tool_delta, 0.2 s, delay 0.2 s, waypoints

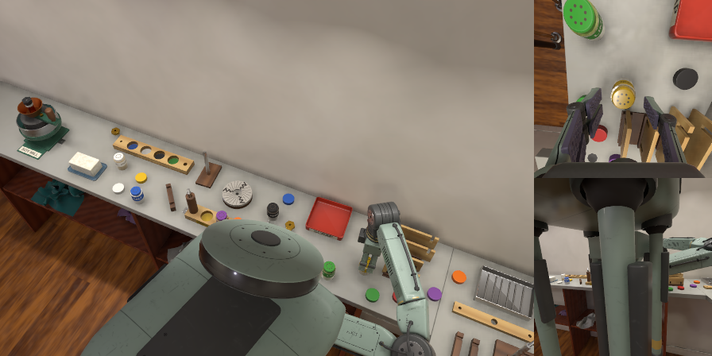R 302 1319 684, 0 100 0, 31 0 95, 62. Base. Camera 1405, -1 80 60, 100 1 0

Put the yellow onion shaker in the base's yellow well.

R501502526499500501482 B500500500
